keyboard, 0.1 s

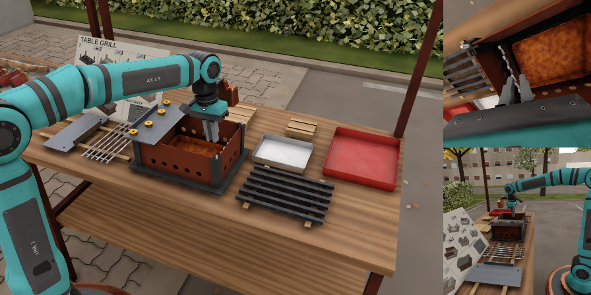R -29 665 973, 11 99 -8, -84 13 52, 12. Base. Camera 796, 0 59 81, 100 0 0

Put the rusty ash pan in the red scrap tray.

> f3 q1
